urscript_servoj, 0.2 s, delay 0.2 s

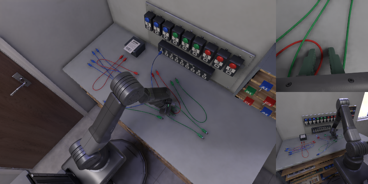R joints 10 55 86 118 -32 106, 580 -169 16, 25 -52 -82, -90 -43 0, 24. Torso joints 529. Base. Camera 229 -345 1145, 25 37 -90, 66 -74 -12
servoj([0.1809, 0.9619, 1.5014, 2.0653, -0.5580, 1.8552])
rq_move(199)
set_torso([0.529])
set_base([0.000, 0.000, 0.0000])

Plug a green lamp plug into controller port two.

servoj([0.1821, 0.9665, 1.5005, 2.0642, -0.5552, 1.8570])
rq_move(213)
